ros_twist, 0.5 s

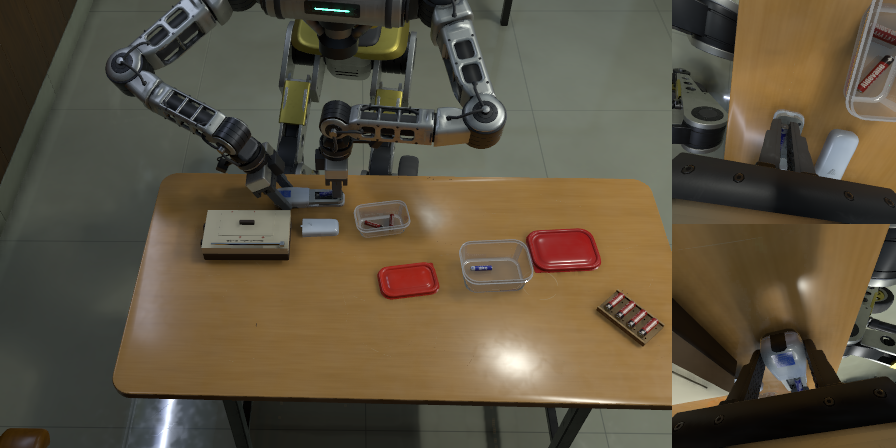R 360 -68 537, -7 47 -88, -99 -15 0, 48. L 337 43 552, -1 0 -100, 99 15 -1, 9. Base. Camera 1411 231 1755, -63 -11 -77, -16 99 -1

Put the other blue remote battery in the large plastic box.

right_twist: {linear: {x: 0.000, y: 0.000, z: 0.000}, angular: {x: 0.00, y: 0.00, z: 0.00}}
right_gripper: {position: 0.038}
left_twist: {linear: {x: 0.031, y: 0.057, z: 0.077}, angular: {x: -0.02, y: -0.01, z: 0.00}}
left_gripper: {position: 0.000}
cmd_vel: {linear: {x: 0.000, y: 0.000}, angular: {z: 0.000}}
